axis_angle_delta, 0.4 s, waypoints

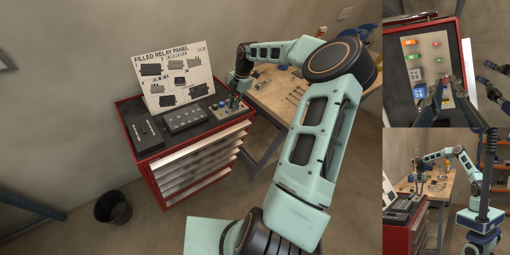R 633 -15 64, 1 1 -100, -77 -64 -1, 18. Camera -3 142 609, 65 6 -76, 9 -100 0

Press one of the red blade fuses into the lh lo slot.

position: 0.1 -0.5 0.0; rotation: -0.03 -0.01 1.00 16.9; gripper: 0.0
